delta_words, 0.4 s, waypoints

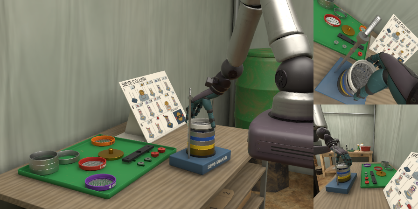R 162 386 1371, 0 100 -2, -77 1 64, 96, tips 15 -9 124, 22 103 125, 4 102 125, -13 98 122, -27 97 106. Base. Camera 551, 0 23 97, 100 0 0

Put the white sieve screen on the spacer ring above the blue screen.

R right 2 down 1 tipaway 0 close 14t502551500i499472504m500481500r501494501l500500500 B500500500
